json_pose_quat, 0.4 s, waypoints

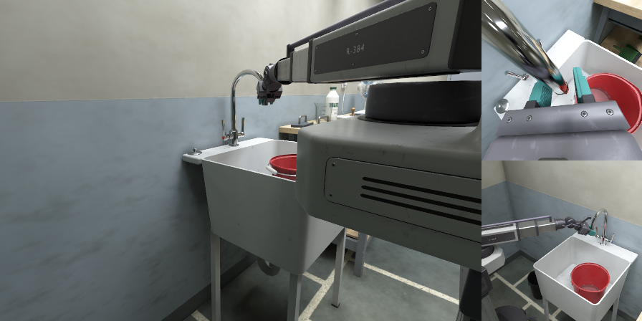R 650 -452 539, 63 -59 -50, -68 -73 0, 39. Base. Camera 4 448 560, 64 -72 -26, -75 -66 -1
{"arm": {"position": [0.650, -0.452, 0.539], "rotation": [0.182, 0.808, -0.316, 0.463], "gripper": 0.039}, "base": [0.000, 0.000, 0.000]}

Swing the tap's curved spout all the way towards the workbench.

{"arm": {"position": [0.660, -0.504, 0.539], "rotation": [0.117, 0.844, -0.203, 0.483], "gripper": 0.000}, "base": [-0.001, 0.000, 0.000]}
